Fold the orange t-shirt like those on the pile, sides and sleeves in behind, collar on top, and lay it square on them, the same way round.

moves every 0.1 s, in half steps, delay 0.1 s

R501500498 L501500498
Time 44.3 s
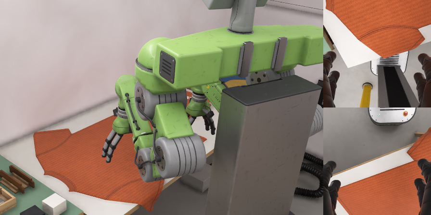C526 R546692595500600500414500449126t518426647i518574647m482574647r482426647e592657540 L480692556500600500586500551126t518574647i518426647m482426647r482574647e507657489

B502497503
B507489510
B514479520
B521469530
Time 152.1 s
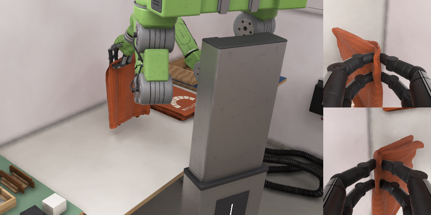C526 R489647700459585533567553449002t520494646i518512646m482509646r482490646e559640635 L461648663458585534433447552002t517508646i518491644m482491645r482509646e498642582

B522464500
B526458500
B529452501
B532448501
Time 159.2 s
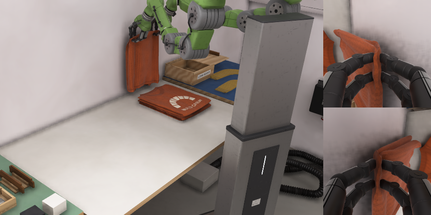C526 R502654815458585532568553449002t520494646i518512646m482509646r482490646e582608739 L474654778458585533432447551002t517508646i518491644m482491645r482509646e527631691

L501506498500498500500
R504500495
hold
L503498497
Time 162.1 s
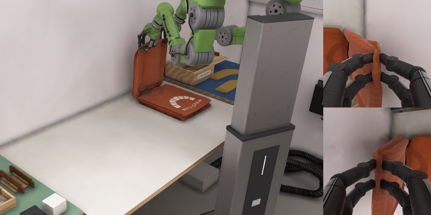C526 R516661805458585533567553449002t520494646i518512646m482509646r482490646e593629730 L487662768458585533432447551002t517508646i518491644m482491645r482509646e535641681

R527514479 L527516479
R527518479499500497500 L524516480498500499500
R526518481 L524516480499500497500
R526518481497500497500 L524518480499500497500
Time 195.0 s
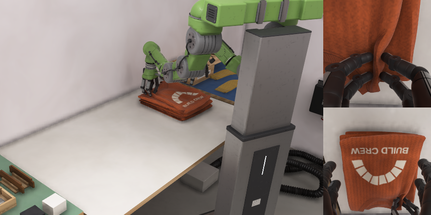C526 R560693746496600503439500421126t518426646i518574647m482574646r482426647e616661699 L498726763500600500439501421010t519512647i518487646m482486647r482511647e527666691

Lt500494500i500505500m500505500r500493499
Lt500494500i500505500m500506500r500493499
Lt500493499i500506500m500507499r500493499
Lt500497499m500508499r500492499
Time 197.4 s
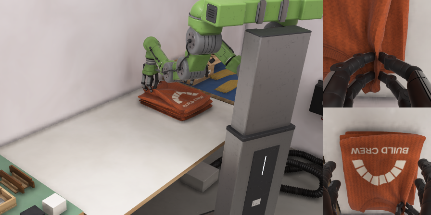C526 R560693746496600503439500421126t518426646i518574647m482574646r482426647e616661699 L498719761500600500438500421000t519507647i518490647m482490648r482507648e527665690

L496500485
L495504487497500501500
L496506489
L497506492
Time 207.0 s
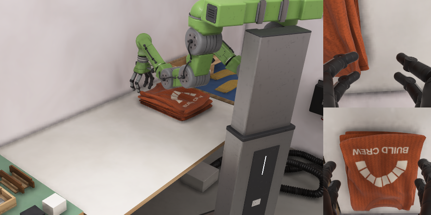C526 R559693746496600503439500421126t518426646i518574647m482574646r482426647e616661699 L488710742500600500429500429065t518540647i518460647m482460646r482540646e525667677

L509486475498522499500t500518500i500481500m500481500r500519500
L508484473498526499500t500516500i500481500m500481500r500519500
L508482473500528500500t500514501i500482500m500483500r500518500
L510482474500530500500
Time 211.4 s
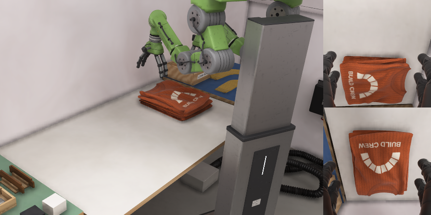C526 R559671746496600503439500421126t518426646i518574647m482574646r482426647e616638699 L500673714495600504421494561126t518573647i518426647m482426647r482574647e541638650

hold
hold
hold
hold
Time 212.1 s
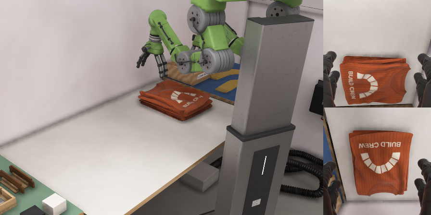C526 R560671746496600503439500421126t518426646i518574647m482574646r482426647e616638699 L500673714495600504421494561126t518573647i518426647m482426647r482574647e541637650

done
